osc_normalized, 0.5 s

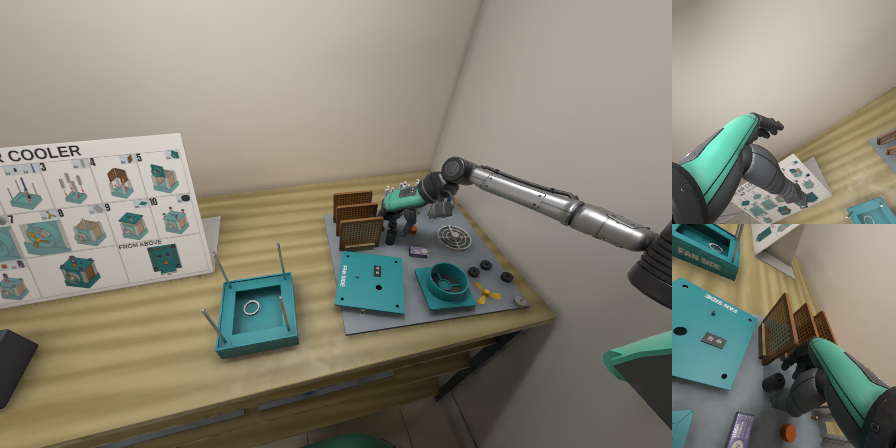R 538 -281 56, 0 0 -100, 56 83 0, 23, tips 15 20 124, 15 73 125, 6 43 74, -10 40 66, -21 39 60. L 580 70 566, 0 0 -100, -100 0 0, 96, tips 15 12 123, 21 -106 124, 4 -106 125, -13 -107 122, -28 -104 102. Base. Head -14 41. Camera 109 -20 549, 69 -18 -70, -23 -97 1

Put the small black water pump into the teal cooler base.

[0.005, -0.003, -0.052, 0.000, 0.000, 0.000, 0.52, 0.000, 0.000, 0.000, 0.000, 0.000, 0.000, 0.000, 0.000, 0.000, 0.000, 0.000, 0.000, 0.000, 0.000, 0.000, 0.000, 0.000, 0.000, 0.000, 0.000, 0.000, -1.00, 0.000, 0.000, 0.000, 0.000, 0.000, 0.000, 0.000, 0.000, 0.000, 0.000, 0.000, 0.000, 0.000, 0.000, 0.000, 0.000, 0.000, 0.000, 0.000, 0.000]
